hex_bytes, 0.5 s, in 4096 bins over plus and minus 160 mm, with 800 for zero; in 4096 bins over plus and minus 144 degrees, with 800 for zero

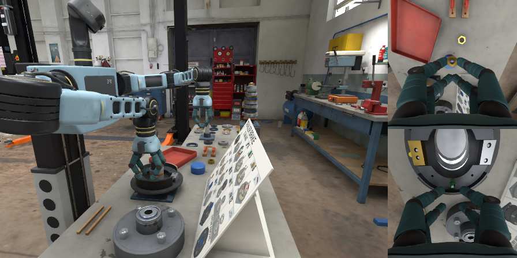R -152 312 624, 0 100 0, 99 0 -15, 26, tips 19 -21 131, 19 21 131, -19 21 131, -19 -21 131. L 36 217 916, 0 100 0, 99 0 -15, 13, tips 19 14 131, 19 -15 131, -19 -5 130, -19 5 130. Base. Camera 1258, 0 25 97, 100 1 0

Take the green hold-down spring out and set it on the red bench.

7FF8018C7800800800EF48008528008007A58008007B380080085D800800800800800800800FFF800800800800800800800800800800800800800800800
